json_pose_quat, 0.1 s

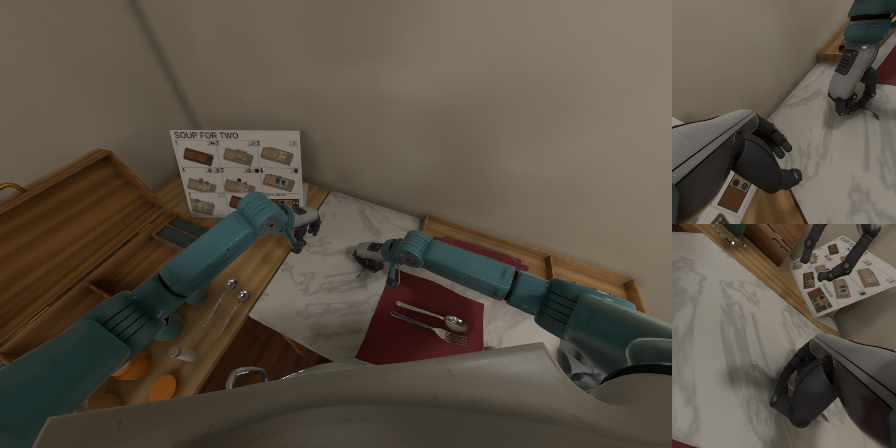R 419 -144 842, 0 0 -100, 72 69 0, 0, tips 18 37 105, 19 53 108, 7 44 64. L 473 23 963, 0 0 -100, -77 64 0, 28, tips 15 -25 124, 21 -68 125, 4 -68 125. Base. Camera 104 -10 1493, 60 -8 -79, -13 -99 0
{"right": {"position": [0.419, -0.144, 0.842], "rotation": [0.002, -0.392, -0.920, 0.000], "gripper": 0.000, "thumb": [0.018, 0.037, 0.105], "index": [0.019, 0.053, 0.108], "middle": [0.007, 0.044, 0.064]}, "left": {"position": [0.473, 0.023, 0.963], "rotation": [0.001, -0.423, 0.906, 0.001], "gripper": 0.028, "thumb": [0.015, -0.025, 0.124], "index": [0.021, -0.068, 0.125], "middle": [0.004, -0.068, 0.125]}, "base": [0.000, 0.000, 0.000]}

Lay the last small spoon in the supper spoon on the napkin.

{"right": {"position": [0.410, -0.133, 0.842], "rotation": [0.000, -0.444, -0.896, -0.001], "thumb": [0.018, 0.038, 0.104], "index": [0.020, 0.051, 0.106]}, "left": {"position": [0.473, 0.023, 0.962], "index": [0.021, -0.067, 0.125]}}
